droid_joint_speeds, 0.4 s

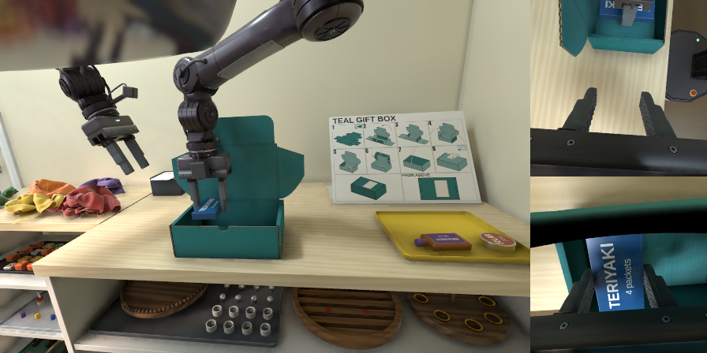R joints 77 -1 -102 67 -75 -7 157, 467 56 91, 0 -1 -100, 3 -100 1, 54. L joints 64 63 -69 98 -75 9 34, 473 232 190, 0 -43 -90, -100 -2 0, 50. Torso joints 884. Base. Camera -59 -157 304, 95 14 -26, 13 -99 -5

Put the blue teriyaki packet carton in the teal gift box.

[-0.33, -0.18, -0.11, -0.49, 0.28, -0.12, -0.28, 0.55, 0.00, 0.00, 0.00, 0.00, 0.01, 0.00, -0.01, 0.55, 0.002, 0.000, 0.000, 0.000]
